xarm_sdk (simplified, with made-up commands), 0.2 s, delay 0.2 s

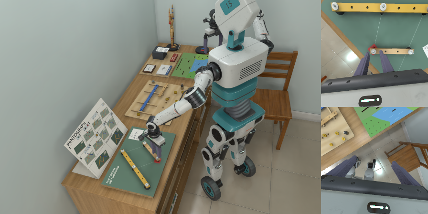R 417 -143 331, 0 0 -100, 0 -100 0, 128. L 9 627 81, 0 1 -100, 98 18 0, 36. Base. Camera -918 1071 1344, 66 -36 -66, -53 -84 -8
right.set_servo_cartesian([417.3, -143.3, 331.4, 180.0, 0.0, 0.0])
right.set_gripper_position(850)
left.set_servo_cartesian([9.2, 626.7, 80.9, -179.9, -0.4, 100.1])
left.set_gripper_position(238)
base.move(0.0, 0.0, 0.0)

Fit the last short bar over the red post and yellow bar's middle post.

left.set_servo_cartesian([69.6, 583.8, 101.0, -179.7, 0.1, 103.0])
